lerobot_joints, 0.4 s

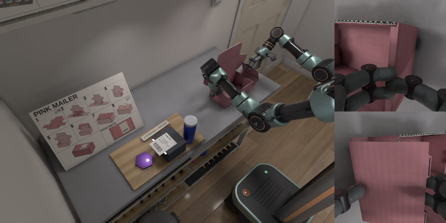R joints 25 8 80 52 -102 -80, 546 -137 111, 1 68 -73, 0 73 68, 61, tips 0 -40 137, 12 38 138, -12 38 138. L joints 28 -1 78 28 -107 -81, 550 118 88, -5 -47 -88, -1 88 -47, 0, tips 0 3 126, 12 -1 128, -12 -1 127. Torso joints 775. Base. Camera 74 888 913, 50 -42 -76, -63 -77 0
{"right_j1.pos": 24.8, "right_j2.pos": 8.2, "right_j3.pos": 80.3, "right_j4.pos": 51.7, "right_j5.pos": -101.6, "right_j6.pos": -80.5, "right_grip.pos": 49, "right_thumb_x.pos": 0.0, "right_thumb_y.pos": -40.2, "right_thumb_z.pos": 137.3, "right_index_x.pos": 11.5, "right_index_y.pos": 38.0, "right_index_z.pos": 138.4, "right_middle_x.pos": -11.5, "right_middle_y.pos": 38.2, "right_middle_z.pos": 138.3, "left_j1.pos": 28.2, "left_j2.pos": -1.1, "left_j3.pos": 78.1, "left_j4.pos": 28.5, "left_j5.pos": -106.8, "left_j6.pos": -81.1, "left_grip.pos": 0, "left_thumb_x.pos": 0.0, "left_thumb_y.pos": 3.3, "left_thumb_z.pos": 126.2, "left_index_x.pos": 11.5, "left_index_y.pos": -1.0, "left_index_z.pos": 128.3, "left_middle_x.pos": -11.5, "left_middle_y.pos": -1.1, "left_middle_z.pos": 127.3, "t1.pos": 774.9, "forward.pos": 0.0, "left.pos": 0.0, "turn_left.pos": 0.0}

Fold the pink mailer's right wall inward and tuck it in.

{"right_j1.pos": 26.2, "right_j2.pos": 15.2, "right_j3.pos": 79.6, "right_j4.pos": 57.4, "right_j5.pos": -103.6, "right_j6.pos": -80.9, "right_grip.pos": 46, "right_thumb_x.pos": 0.0, "right_thumb_y.pos": -37.7, "right_thumb_z.pos": 137.4, "right_index_x.pos": 11.5, "right_index_y.pos": 38.2, "right_index_z.pos": 138.5, "right_middle_x.pos": -11.5, "right_middle_y.pos": 38.4, "right_middle_z.pos": 138.4, "left_j1.pos": 28.1, "left_j2.pos": -1.2, "left_j3.pos": 77.5, "left_j4.pos": 28.4, "left_j5.pos": -106.6, "left_j6.pos": -81.1, "left_grip.pos": 0, "left_thumb_x.pos": 0.0, "left_thumb_y.pos": -4.2, "left_thumb_z.pos": 121.5, "left_index_x.pos": 11.5, "left_index_y.pos": 6.1, "left_index_z.pos": 124.3, "left_middle_x.pos": -11.5, "left_middle_y.pos": 5.7, "left_middle_z.pos": 124.7, "t1.pos": 774.4, "forward.pos": 0.0, "left.pos": 0.2, "turn_left.pos": 0.0}
